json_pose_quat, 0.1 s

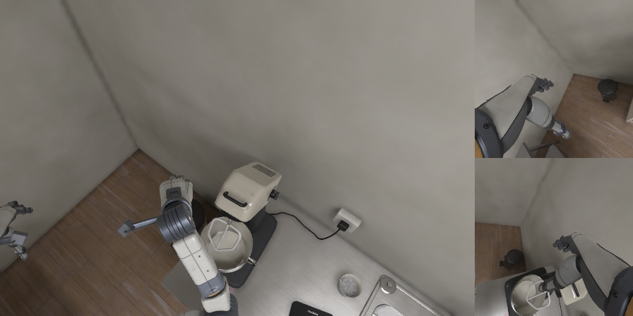R 359 -384 1499, 6 2 -100, 100 -2 6, 89, tips 15 -5 124, 21 98 126, 4 99 125, -12 99 122, -28 100 105. L 384 -12 1500, 0 0 -100, -100 0 0, 96, tips 15 12 123, 21 -106 124, 4 -106 125, -13 -107 122, -28 -104 102. Camera 29 -462 2289, 47 -13 -87, -26 -97 1
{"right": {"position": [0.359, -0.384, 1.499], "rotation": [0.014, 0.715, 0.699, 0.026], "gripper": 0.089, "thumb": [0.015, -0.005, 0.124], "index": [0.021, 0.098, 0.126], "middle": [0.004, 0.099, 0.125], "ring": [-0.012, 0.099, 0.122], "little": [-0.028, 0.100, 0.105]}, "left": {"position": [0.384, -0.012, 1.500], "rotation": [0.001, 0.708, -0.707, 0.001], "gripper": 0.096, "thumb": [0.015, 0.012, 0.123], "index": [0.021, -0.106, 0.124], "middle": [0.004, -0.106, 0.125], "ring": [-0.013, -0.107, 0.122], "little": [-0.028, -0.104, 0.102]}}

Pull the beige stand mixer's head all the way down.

{"right": {"position": [0.356, -0.403, 1.492], "rotation": [0.043, 0.728, 0.678, 0.088], "gripper": 0.070, "thumb": [0.015, 0.006, 0.124], "index": [0.021, 0.087, 0.126], "middle": [0.004, 0.088, 0.125], "ring": [-0.013, 0.088, 0.122], "little": [-0.027, 0.091, 0.108]}, "left": {"position": [0.384, -0.013, 1.500]}}
